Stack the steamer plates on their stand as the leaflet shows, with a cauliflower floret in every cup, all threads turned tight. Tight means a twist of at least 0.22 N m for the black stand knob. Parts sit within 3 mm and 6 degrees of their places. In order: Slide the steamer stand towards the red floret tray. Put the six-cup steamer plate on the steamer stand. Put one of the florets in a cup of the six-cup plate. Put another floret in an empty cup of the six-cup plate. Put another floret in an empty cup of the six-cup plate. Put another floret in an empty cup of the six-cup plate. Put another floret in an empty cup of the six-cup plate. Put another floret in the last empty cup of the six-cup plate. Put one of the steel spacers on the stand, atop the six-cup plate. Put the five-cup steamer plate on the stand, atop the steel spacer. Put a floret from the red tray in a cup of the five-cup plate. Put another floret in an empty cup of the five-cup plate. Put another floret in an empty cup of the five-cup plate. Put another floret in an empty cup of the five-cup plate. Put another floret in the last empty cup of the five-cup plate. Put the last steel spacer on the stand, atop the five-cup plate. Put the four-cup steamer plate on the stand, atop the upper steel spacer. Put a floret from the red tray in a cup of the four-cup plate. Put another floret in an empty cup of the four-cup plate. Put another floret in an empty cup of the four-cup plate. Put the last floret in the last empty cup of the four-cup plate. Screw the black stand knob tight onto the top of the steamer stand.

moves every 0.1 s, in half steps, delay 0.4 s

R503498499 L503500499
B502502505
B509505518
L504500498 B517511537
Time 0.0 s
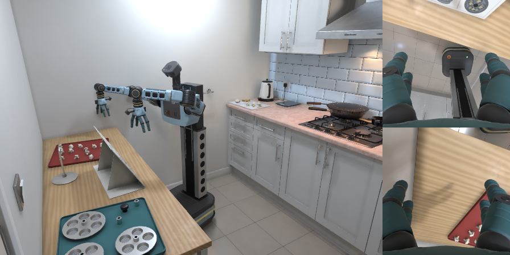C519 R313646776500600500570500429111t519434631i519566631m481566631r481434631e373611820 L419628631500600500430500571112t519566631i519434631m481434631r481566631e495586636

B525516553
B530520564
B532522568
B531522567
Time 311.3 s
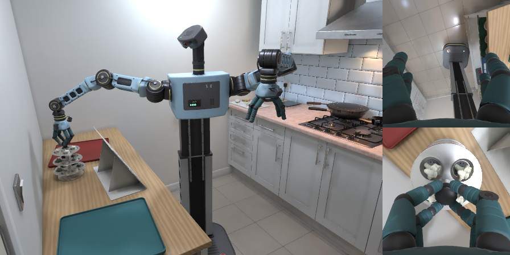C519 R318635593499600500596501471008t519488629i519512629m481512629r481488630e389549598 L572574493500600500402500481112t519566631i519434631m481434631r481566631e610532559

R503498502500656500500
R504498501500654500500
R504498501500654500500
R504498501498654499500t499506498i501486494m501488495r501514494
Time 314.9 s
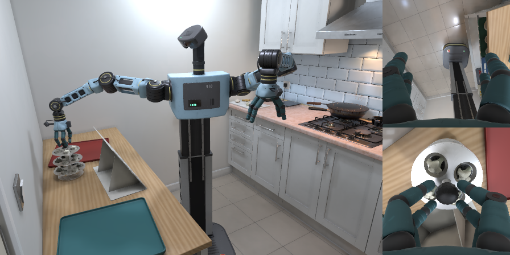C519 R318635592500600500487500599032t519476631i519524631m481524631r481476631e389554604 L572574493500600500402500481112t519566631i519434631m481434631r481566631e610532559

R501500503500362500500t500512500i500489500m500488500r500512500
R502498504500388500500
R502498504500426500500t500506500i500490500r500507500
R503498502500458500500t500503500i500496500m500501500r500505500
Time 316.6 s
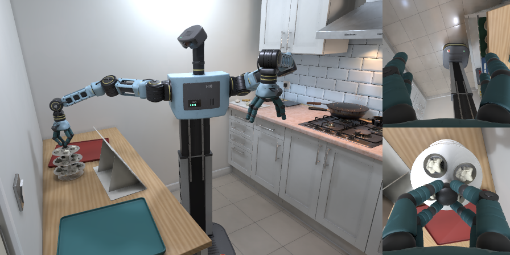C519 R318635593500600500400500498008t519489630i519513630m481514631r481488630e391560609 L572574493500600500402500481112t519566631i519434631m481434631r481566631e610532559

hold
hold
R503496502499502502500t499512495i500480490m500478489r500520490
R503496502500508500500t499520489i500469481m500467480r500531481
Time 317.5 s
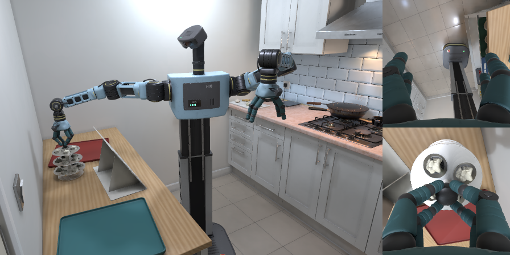C519 R318635593500600500400500499006t519490630i519512630m481513630r481488630e391565611 L572574493500600500402500481112t519566631i519434631m481434631r481566631e610531559

R503496502500650500500t499516492i500474485m500472484r500527484
R503496502500654500500t499518490i500471482m500469480r500530481
R503496502500656500500t499520488i500468478m500466477r500533477
R503496502500656500500i500468479r500533478
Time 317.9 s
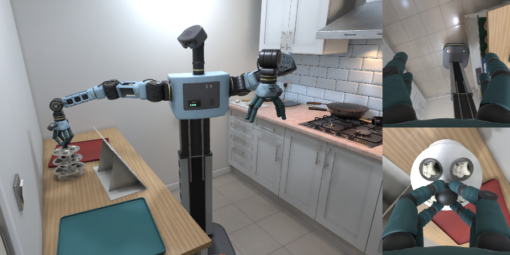C519 R318635593500600500405500533004t520491629i519511630m481513630r481489630e391564611 L572574493500600500402500481112t519566631i519434631m481434631r481566631e610532559

R504496501500656500500
R504496501499656502500t498518490
R504496501499652502500e498494499
R504496501499630502500
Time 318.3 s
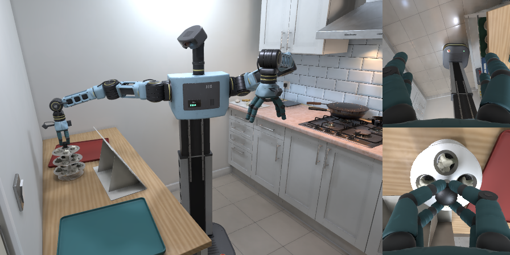C519 R318635593500600500458500591002t520493628i519511630m481512630r481489630e391564610 L572574493500600500402500481112t519566631i519434631m481434631r481566631e610532559

R504496501500602500500
R504498501500582500500
R504498501500570500500
R504500501500568500500
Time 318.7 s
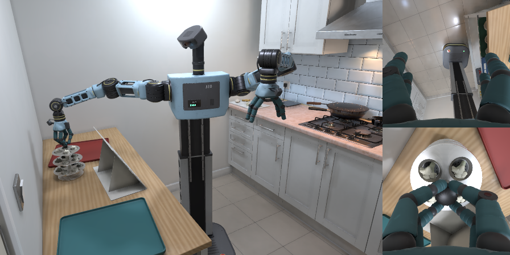C519 R318635593500600500539500592001t520494628i519511629m481512630r481489630e391562610 L572573493500600500402500481112t519566631i519434631m481434631r481566631e610532559

R504500501500566500500
R504502501500568500500
R504502501500566500500e498504499
R504504501500566500500
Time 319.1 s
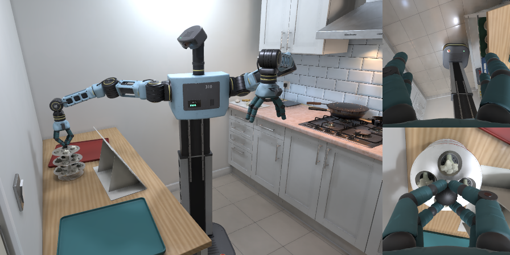C519 R318635593500600500580500561001t520494628i519511629m481512630r481489630e391562610 L572573493500600500402500481112t519566631i519434631m481434631r481566631e610532559

R504504501500566500500
R504504501501568498500
R504504501501568498500
R504504501501568498500
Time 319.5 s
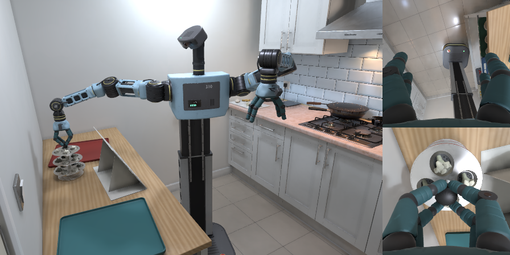C519 R318635593500600500594500533001t520494628i519511629m481512630r481489630e391561609 L573574493500600500402500481112t519566631i519434631m481434631r481566631e610532559

R504504501500566500500
R504504501500566500500
R503504499500564500500
R503504499500554500500
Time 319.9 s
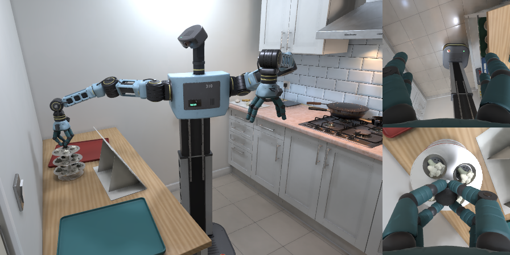C519 R318635593500600500600500493001t520493628i519510629m481512630r481489630e391561609 L573574493500600500402500481112t519566631i519434631m481434631r481566631e610531559

R503504499500542500500
R504504501500532500500
R503504499499526497500
R502504501499524497500
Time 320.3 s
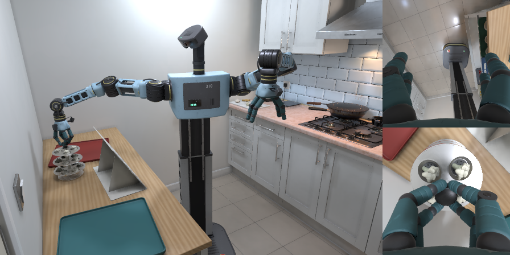C519 R318635593499600500591501459001t520493628i519510629m481512630r481489630e390560609 L573574493500600500402500481112t519566631i519434631m481434631r481566631e610531559

R502500501500494500500
hold
hold
hold
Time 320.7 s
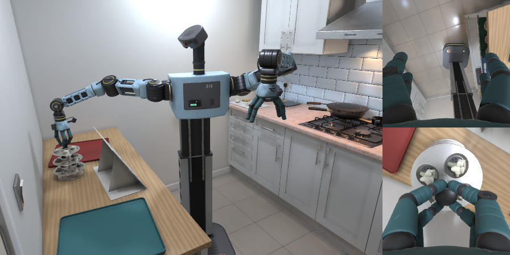C519 R318635593499600500581501442000t520493628i519510629m481512630r481489630e390559608 L573574493500600500402500481112t519566631i519434631m481434631r481566631e610531559

hold
R502496501t498514491i500473482m500470481r500530481
R502494501498498499500t498502498i500488493m500486492r500514492
Rt498487502i500507500m500506500r500494500
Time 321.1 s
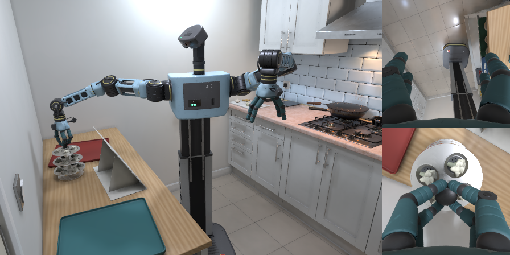C519 R318635593499600500582501443000t521494628i519510629m481512630r481489630e390559608 L573574493500600500402500481112t519566631i519434631m481434631r481566631e610531559

R502492501t498482503i500514502m500513501r500487501
R502478501t499481503i500516502m500515501r500486501
R502460501t499486502i500515502m500512501r500488501
R502434504t500496501i500506501m500505501r500495501
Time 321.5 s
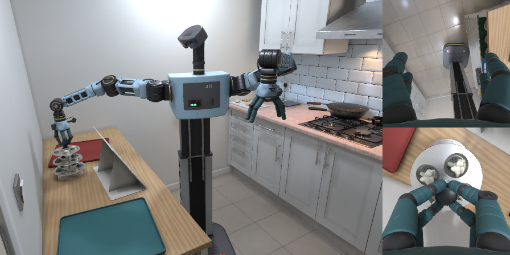C519 R318635593500600500583500444003t520492628i519511629m481512630r481487630e390559608 L572574493500600500402500481112t519566631i519434631m481434631r481566631e610531559

R502416504t500501500i500501500m500500501r500499500
R502416504i500498500m500499500r500501500
R503430502
R503456502t500501500r500501500
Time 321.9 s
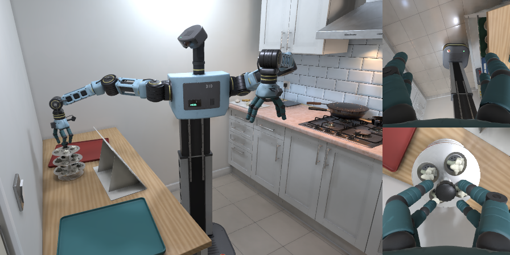C519 R318632592500600499583500444038t519472631i519527631m481526631r481474631e391558609 L572574493500600500402500481112t519566631i519434631m481434631r481566631e610531559

R502476501i500499500
hold
hold
hold
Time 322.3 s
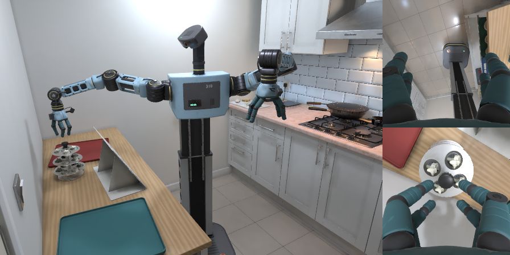C519 R318620593499600500583500444035t519474631i519526631m481525631r481474631e392552610 L573574493500600500402500481112t519566631i519434631m481434631r481566631e610531559

hold
hold
hold
R502500504
R501502506
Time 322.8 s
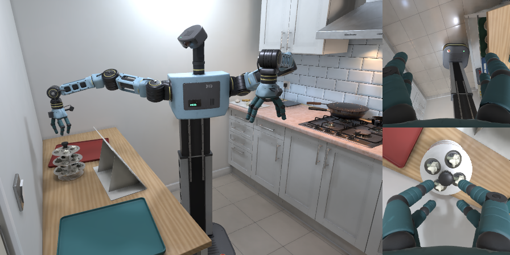C519 R318618592500600499583500444034t519475631i519525631m481525631r481475631e392551610 L572574493500600500402500481112t519566631i519434631m481434631r481566631e610531559

hold
hold
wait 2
R506476513
R508450524
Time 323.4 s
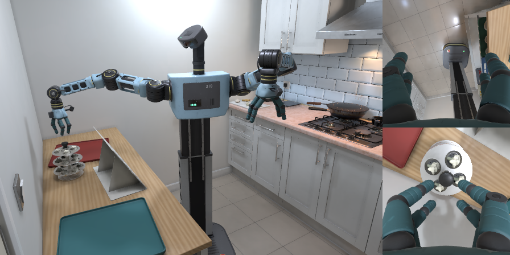C519 R318618593500600499583500444034t519475631i519525631m481525631r481475631e392551610 L572574493500600500402500481112t519566631i519434631m481434631r481566631e610531559

R513412542
R518386553e524456525
R518386553e523460523
R516404544
R511440531
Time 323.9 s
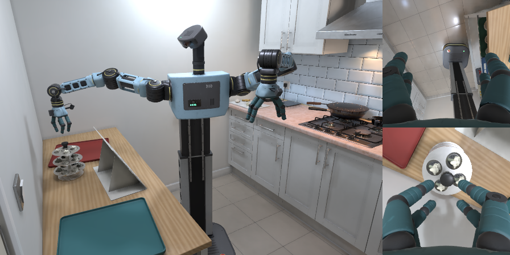C519 R318614594500600499583500444034t519475631i519525631m481525631r481475631e393549610 L572574493500600500402500481112t519566631i519434631m481434631r481566631e610531559

hold
R503488507
hold
hold
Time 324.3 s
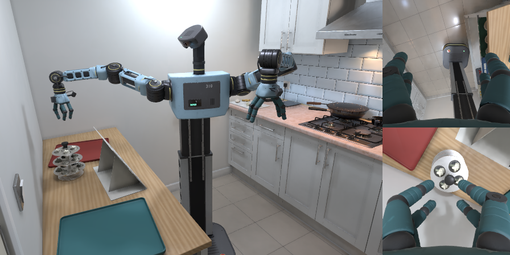C519 R321598602499600499583500444034t519475631i519525631m481525631r481475631e396543614 L573574493500600500402500481112t519566631i519434631m481434631r481566631e610531559

hold
hold
hold
hold
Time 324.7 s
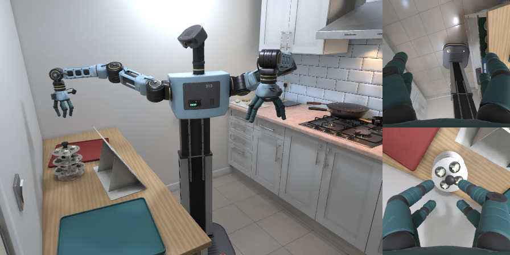C519 R321596603500600499583500444034t519475631i519525631m481525631r481475631e397542615 L572574493500600500402500481112t519566631i519434631m481434631r481566631e610531559

hold
hold
hold
hold
hold
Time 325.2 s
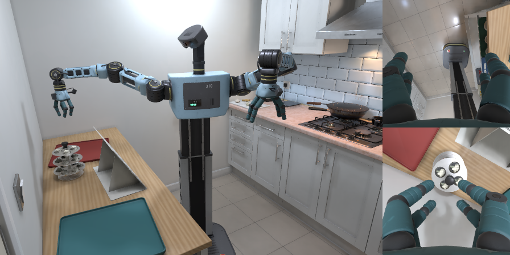C519 R321596603500600499583500444034t519475631i519525631m481525631r481475631e397542615 L573574493500600500402500481112t519566631i519434631m481434631r481566631e610531559

hold
hold
hold
hold
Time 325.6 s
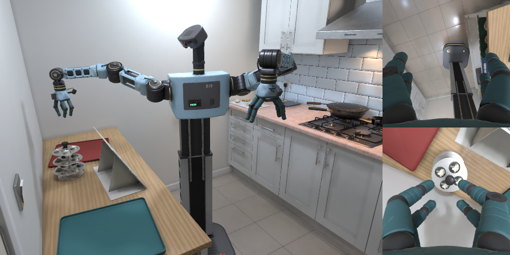C519 R321596603500600499583500444034t519475631i519525631m481525631r481475631e397542615 L572574493500600500402500481112t519566631i519434631m481434631r481566631e610531559

hold
hold
hold
hold
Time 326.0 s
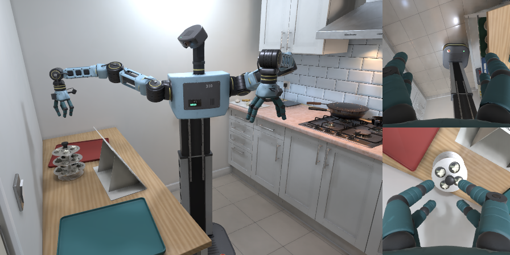C519 R321596603500600499583500444034t519475631i519525631m481525631r481475631e397542615 L573574493500600500402500481112t519566631i519434631m481434631r481566631e610531559

done
